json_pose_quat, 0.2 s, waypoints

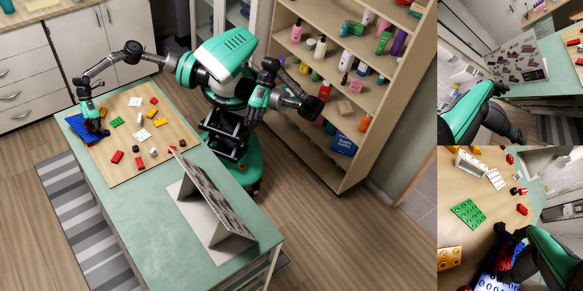R 626 -451 58, 27 -25 -93, 36 92 -14, 58, tips 15 3 125, 23 75 126, 6 76 125, -10 40 61, -21 39 55. L 426 281 281, 1 0 -100, -100 0 -1, 96, tips 15 12 123, 21 -106 124, 4 -106 125, -13 -107 122, -28 -104 102. Base. Camera 1468 599 1412, -57 -26 -78, -43 90 1
{"right": {"position": [0.626, -0.451, 0.058], "rotation": [0.157, 0.167, 0.968, -0.101], "gripper": 0.058, "thumb": [0.015, 0.003, 0.125], "index": [0.023, 0.075, 0.126], "middle": [0.006, 0.076, 0.125], "ring": [-0.010, 0.040, 0.061], "little": [-0.021, 0.039, 0.055]}, "left": {"position": [0.426, 0.281, 0.281], "rotation": [0.004, -0.708, 0.706, -0.001], "gripper": 0.096, "thumb": [0.015, 0.012, 0.123], "index": [0.021, -0.106, 0.124], "middle": [0.004, -0.106, 0.125], "ring": [-0.013, -0.107, 0.122], "little": [-0.028, -0.104, 0.102]}, "base": [0.000, 0.000, 0.000]}

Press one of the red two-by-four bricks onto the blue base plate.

{"right": {"position": [0.626, -0.450, 0.058], "gripper": 0.043, "thumb": [0.017, 0.035, 0.122], "index": [0.022, 0.055, 0.121], "middle": [0.006, 0.064, 0.121], "ring": [-0.010, 0.040, 0.058], "little": [-0.021, 0.040, 0.053]}, "left": {"rotation": [0.003, -0.708, 0.706, -0.001]}}
